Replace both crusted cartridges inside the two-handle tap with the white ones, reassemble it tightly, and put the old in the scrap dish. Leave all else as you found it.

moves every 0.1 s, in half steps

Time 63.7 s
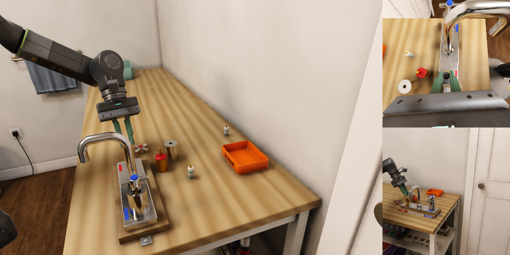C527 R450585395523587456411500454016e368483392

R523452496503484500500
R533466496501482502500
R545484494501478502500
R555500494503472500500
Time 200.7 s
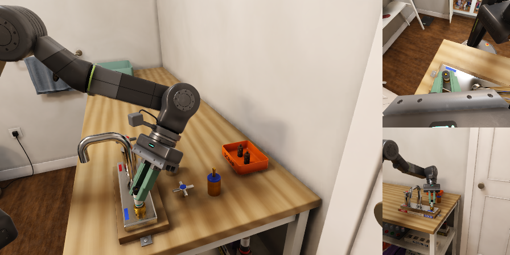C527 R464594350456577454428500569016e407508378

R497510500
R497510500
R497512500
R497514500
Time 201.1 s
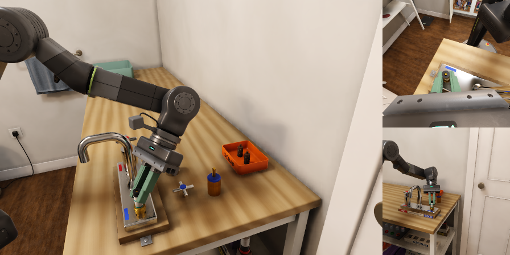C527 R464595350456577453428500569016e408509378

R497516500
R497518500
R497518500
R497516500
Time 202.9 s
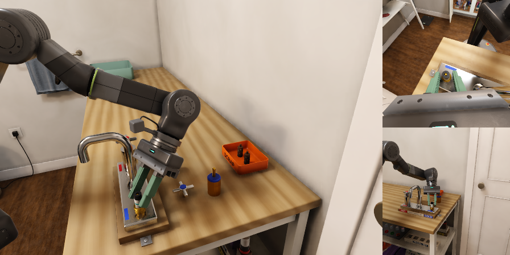C527 R464597350456577454428500569031e408510378

hold
R497500500
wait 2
R497478500500500500516
R497456500
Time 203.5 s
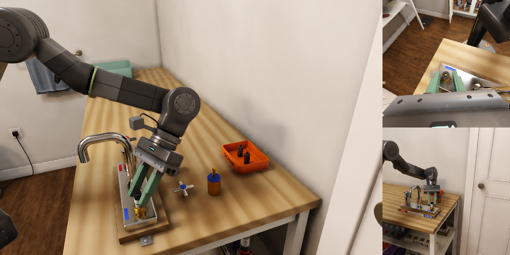C527 R464594350456577453428500569031e408509378

R501446502502494499500
R507448505505486496500
R520460512508474494500
R537474519511462491500
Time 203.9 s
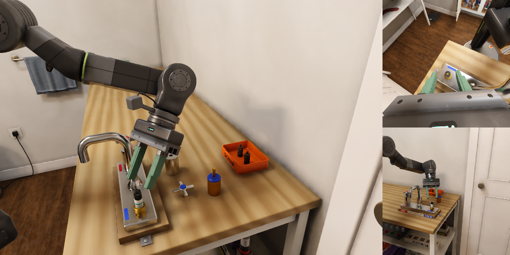C527 R468585352465580451418500558047e403504379

R554488528520444489500
R564496533527428488500
R563502536529420491500
R559506534530418493500
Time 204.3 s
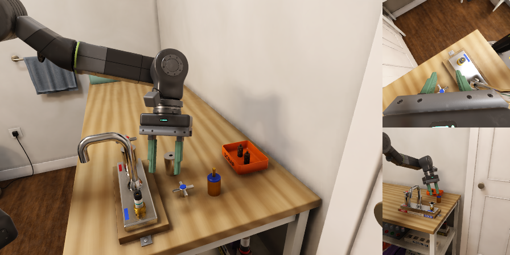C527 R481584360496591458400499507047e398500380

R561506533533418499500
R558506532532418504500
R559506534530418509500
R559506534529418513500
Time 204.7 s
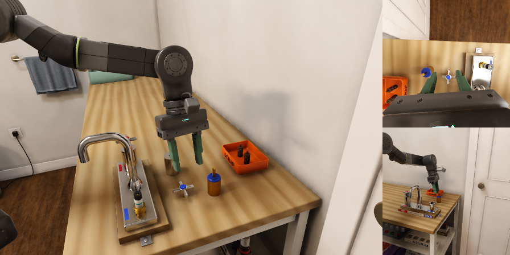C527 R495586367509598483415499448047e400500378

R563510536524420516500
R565514537521426519500
R550518532516444516500
R531518519509466508500
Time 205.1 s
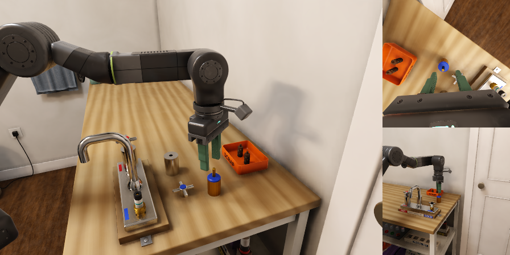C527 R507590374501600499448500414047e413516377

R512508508503484503500
R501502502501494502500
hold
hold
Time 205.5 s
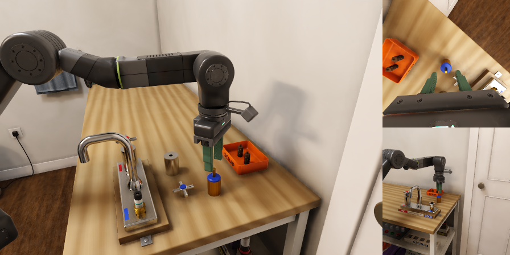C527 R508591375500600500453500412047e416520377

R499514498
R500530500
R500546500
R497552500
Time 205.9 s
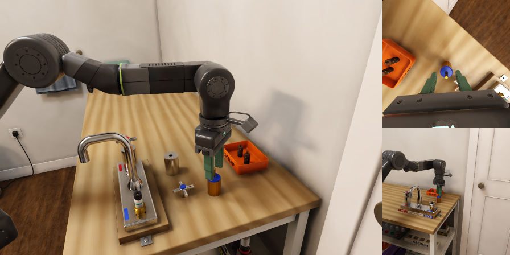C527 R509599375500600500452500412047e417522378

R496546498
R497532500
R497516500
hold
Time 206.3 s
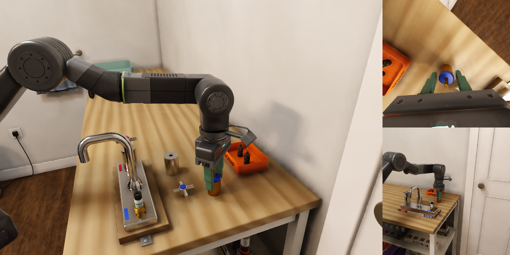C527 R509605375500600500452500412047e418524378

hold
R497496500500500500460
R497496500500500500460
R497498500500500500460
hold
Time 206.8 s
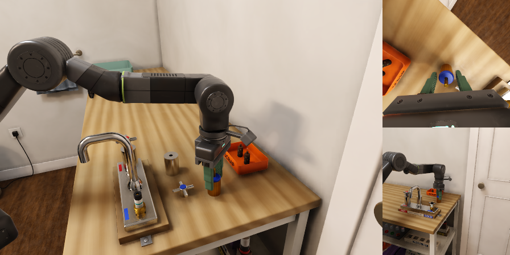C527 R508605375500600500452500412047e418524378

hold
R499498498499500498466
hold
hold
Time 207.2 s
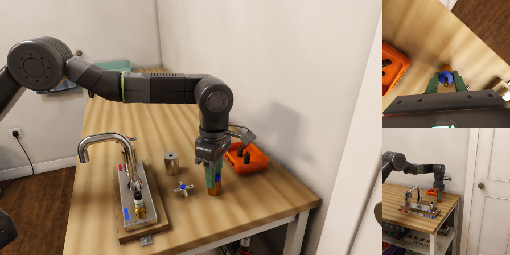C527 R509605375500600500452500412034e418524378

hold
hold
R497476500
R493454498
R485438494
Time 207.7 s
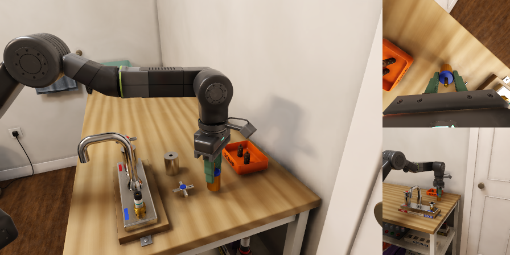C527 R508599375500600499452500412034e417522378

R477436488
R466440481
R455448477
R443458472
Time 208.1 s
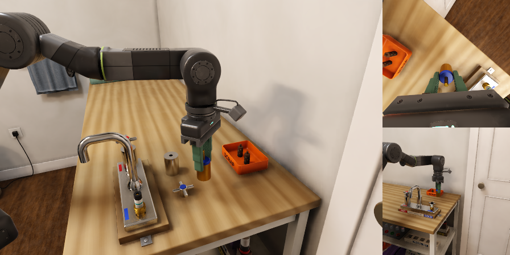C527 R500587370500600500452500412034e410512375

R435464465
R423468457
R411470452
R405472451
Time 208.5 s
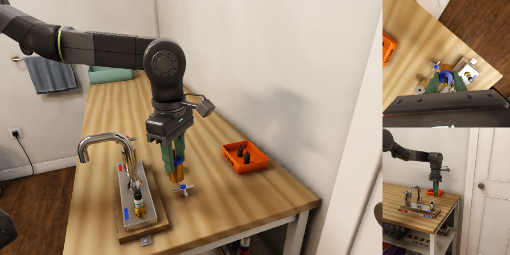C527 R483581361501600500452500412034e396497370

R408474452
R417484457
R431496464
R454510476
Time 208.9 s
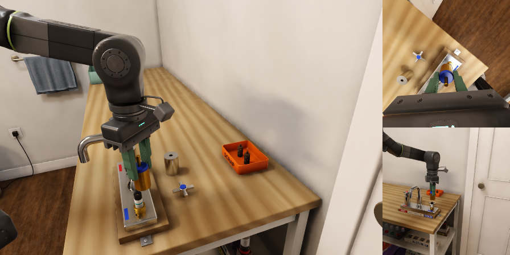C527 R467579352501600500452500412034e382486366

R473518486
R488514495
hold
hold
hold
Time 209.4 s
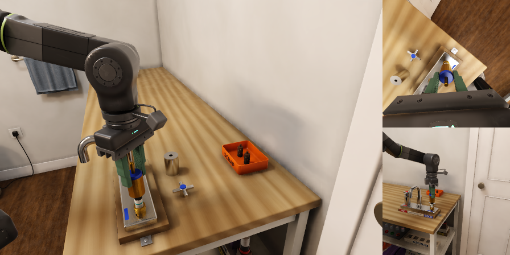C527 R465582351500600500452500412034e381485365

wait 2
R497500500
R497504500
R498508501
R498508501
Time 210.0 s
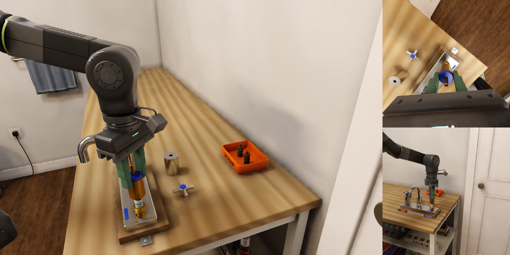C527 R465583351500600500452500412034e382486365

R498508501
R499508498
R497510500
R497510500
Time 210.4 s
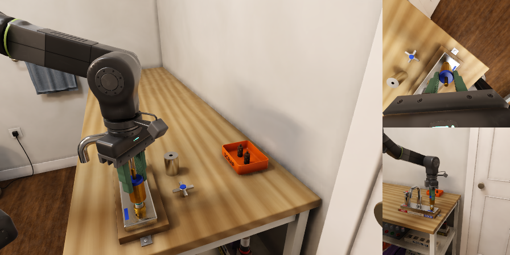C527 R465586351500600500452500412034e382486365

R498508501
R497508500
R497510500
R497510500
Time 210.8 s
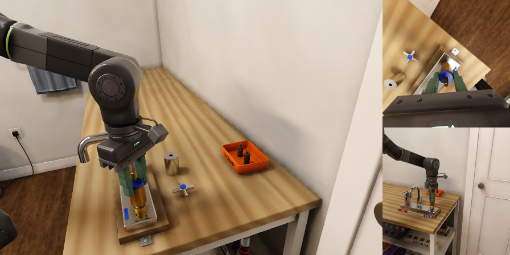C527 R465588351500600500452500412034e383487365

R498508501
R498508501
R498508501
R499510498
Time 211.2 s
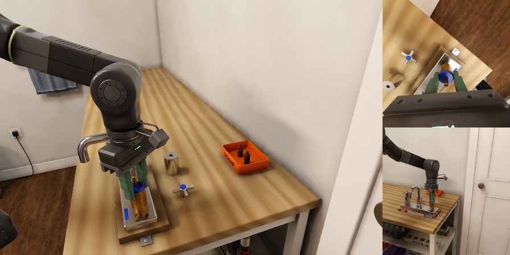C527 R465591351500600500452500412034e384487365

R497510500
R497510500
R497514500
R498498501
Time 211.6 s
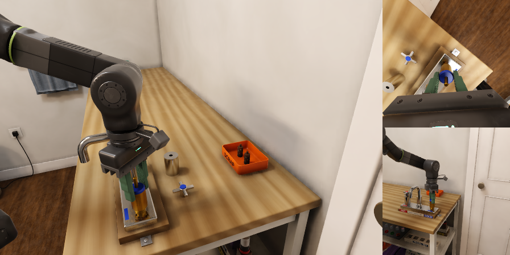C527 R465591351500600500452500412034e385488365

hold
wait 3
R497498500
hold
R494502499503502500500
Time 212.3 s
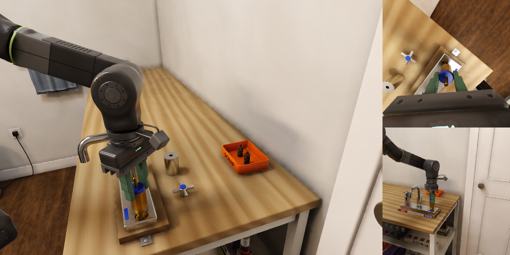C527 R465591351500600500452500412034e385488365

R494504499
hold
R496498501
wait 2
R497498500
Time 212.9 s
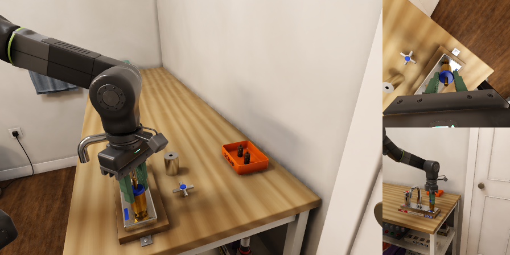C527 R465592351500600501452501412034e385487365

R497502500
R497508500
hold
R497502500
hold
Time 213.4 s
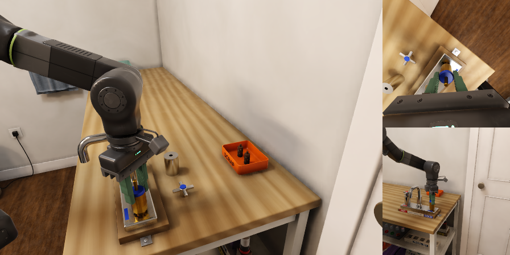C527 R465593351500600501452501412034e385488365

hold
R497502500498518501500
R497502500498542501500
R497502500498574501500
